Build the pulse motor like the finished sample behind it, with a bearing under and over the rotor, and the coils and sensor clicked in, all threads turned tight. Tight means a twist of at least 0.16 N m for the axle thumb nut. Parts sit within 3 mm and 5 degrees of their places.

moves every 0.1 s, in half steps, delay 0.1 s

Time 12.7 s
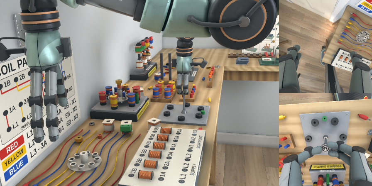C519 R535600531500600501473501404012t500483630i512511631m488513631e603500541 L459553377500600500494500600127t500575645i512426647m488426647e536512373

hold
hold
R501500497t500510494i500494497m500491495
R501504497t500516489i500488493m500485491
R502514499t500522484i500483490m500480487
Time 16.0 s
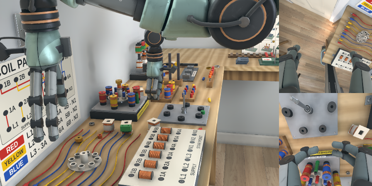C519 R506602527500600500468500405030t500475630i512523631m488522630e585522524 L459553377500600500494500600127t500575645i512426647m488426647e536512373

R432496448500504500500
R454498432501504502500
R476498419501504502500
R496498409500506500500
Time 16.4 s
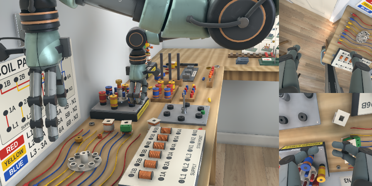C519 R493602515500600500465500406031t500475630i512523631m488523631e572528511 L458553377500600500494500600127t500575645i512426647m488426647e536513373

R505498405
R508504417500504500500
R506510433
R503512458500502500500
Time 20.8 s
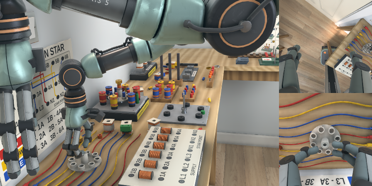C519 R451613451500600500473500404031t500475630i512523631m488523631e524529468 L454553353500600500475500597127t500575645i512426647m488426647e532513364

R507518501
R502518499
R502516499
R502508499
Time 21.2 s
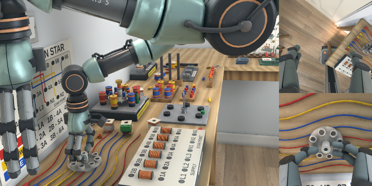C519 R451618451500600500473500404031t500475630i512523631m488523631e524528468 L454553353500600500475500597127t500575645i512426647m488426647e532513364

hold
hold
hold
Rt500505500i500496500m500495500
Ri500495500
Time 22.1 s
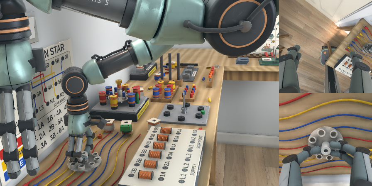C519 R451619451500600500473500404019t500481630i512517631m488517631e523528467 L454553353500600500475500597127t500575645i512426647m488426647e532513364

Rt500503500i500495500m500494500
Rt500499500i500499500m500494500
Rt500502498i500498499m500498498
Rt500505496i500497497m500497496
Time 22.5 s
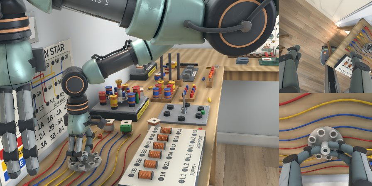C519 R451618451500600500473500404015t500481630i512513631m488512632e523528467 L454553353500600500475500597127t500575645i512426647m488426647e532513364

Rt500507495i500496497m500497496
R504488500498502501500t500505498i500497499m500497498
R508478503t500505499i500496499m500495499
R518462508498502501500t500505499m500495498
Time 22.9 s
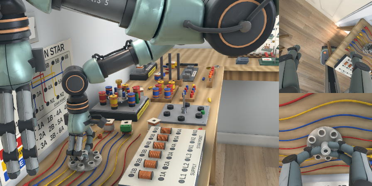C519 R452617451500600499472499404013t500483628i512513630m488513630e524528468 L454553353500600500475500597127t500575645i512426647m488426647e532513364

R531446513498504501500i500495498
R548434522498504501500m500494497
R564430530498504501500t500506497i500494497
R574442535496506500500m500493496
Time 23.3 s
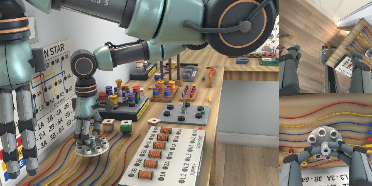C519 R459606455499600498470498405013t500483629i512513631m488513631e535533473 L454553353500600500475500597127t500575645i512426647m488426647e532513364

R579460535496506500500t500507497i500493497
R574482535497506499500
R561500528497504499500
R542510518
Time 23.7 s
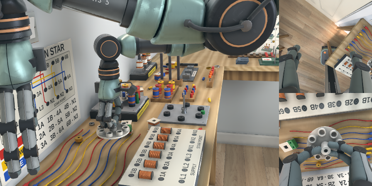C519 R475599462499600496466495406013t500483629i512513631m488513631e551536483 L455553353500600500475500597127t500575645i512426647m488426647e531513364

R523512510498502501500
R510506503
hold
hold
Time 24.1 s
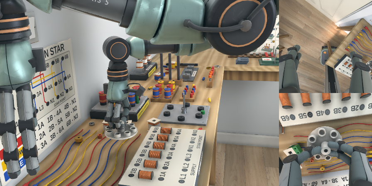C519 R479601464498600494465494407013t500483629i512513631m488513631e557536487 L454553353500600500475500597127t500575645i512426647m488426647e531512364

B500499500
B498492500
B494479500
B489464500
B486452500
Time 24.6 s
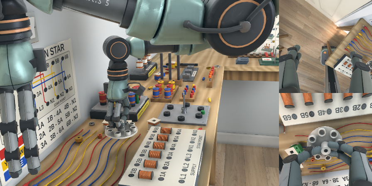C519 R479601467499600495465495407013t500483629i512513631m488513631e557536491 L454553355500600501475499597127t500575645i512426647m488426647e532513368

B484445500
B484444500
B485449500
B488459500
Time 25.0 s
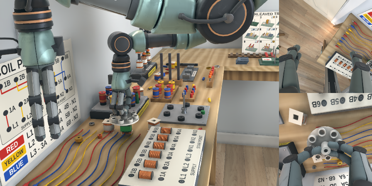C519 R480601492499600494465494407013t500483629i512513631m488513631e558536514 L456552381500600500475500597127t500575645i512426647m488426647e533513391

R502496488502500499500 B491472500
B496488500
Rt500506497i500493495
hold
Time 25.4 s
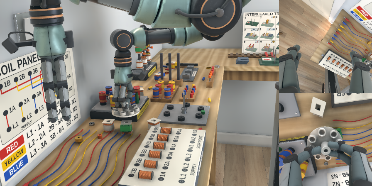C519 R480602506499600494465494407013t500483629i512513631m488513631e558536527 L456552395500600499475501597127t500575645i512426647m488426647e533513404

hold
R501498504
hold
hold
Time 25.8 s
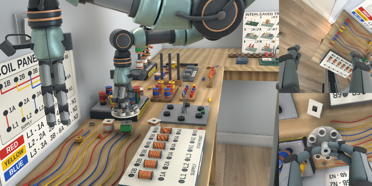C519 R480601503499600495465495407013t500483629i512513631m488513631e558536527 L456553392500600500475500597127t500575645i512426647m488426647e533512404

hold
hold
hold
hold
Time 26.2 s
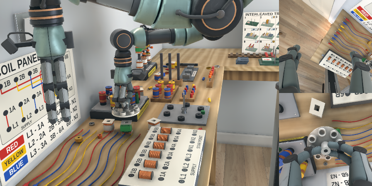C519 R480601504499600494465494407013t500483629i512513631m488513631e558536527 L456553393500600500475500597127t500575645i512426647m488426647e533513404

R513492506
R527484513500502500500
R545474521500504500500
R561466528500504500500
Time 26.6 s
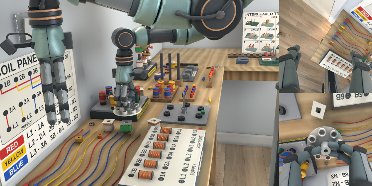C519 R483600505499600495464495407013t500483629i512513631m488513631e561536529 L456553393500600500475500597127t500575645i512426647m488426647e533513404

R574462535500506500500
R582460538500506500500
R585468541500506500500
R588478542500506500500
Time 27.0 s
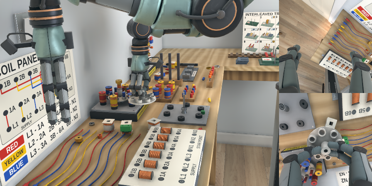C519 R497592512498600495461495408013t500483629i512513631m488513631e573532542 L456553393500600500475500597127t500575645i512426647m488426647e533513404

R590488542500506500500
R591494544500506500500
R591498544500506500500
R591500544500506500500
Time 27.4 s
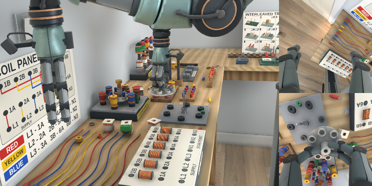C519 R516590522498600495456495410013t500483629i512513631m488513631e586517562 L456553393500600500475500597127t500575645i512426647m488426647e533512404

R579504535499506498500
R563510529499506498500
R540512519
R521510509
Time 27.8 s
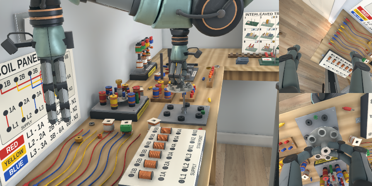C519 R532591530498600495452494412013t500483629i512513631m488513631e590499577 L456553393500600500475500597127t500575645i512426647m488426647e533512404

R510506503t500506498m500492495
hold
hold
hold
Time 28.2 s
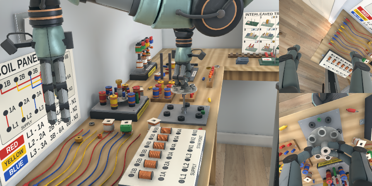C519 R535593531498600495452495412013t500483629i512513630m488512631e591497578 L456553393500600500475500597127t500575645i512426647m488426647e533512404

R502502499503492501500
R504508499503484503500
R503514497
R503520497501496502500 L504498499
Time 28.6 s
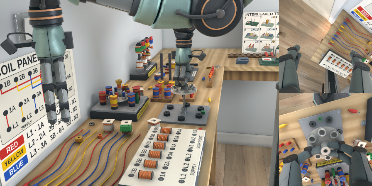C519 R535594531498600496457495410013t500483629i512513630m488512631e593499576 L456553393500600500475500597127t500575645i512426647m488426647e533512404

R502524499
R502528499
R502534499
R504538499
